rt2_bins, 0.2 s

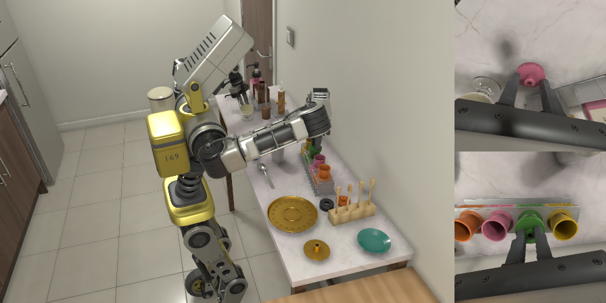R 486 -32 117, 0 0 -100, 1 100 0, 16. L 393 560 25, 20 -23 -95, 75 66 0, 36. Base. Camera -114 -1050 923, 19 79 -58, 95 -29 -8

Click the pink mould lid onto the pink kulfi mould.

0 128 128 128 127 128 128 255 128 128 128 128 128 128 172 128 128 128
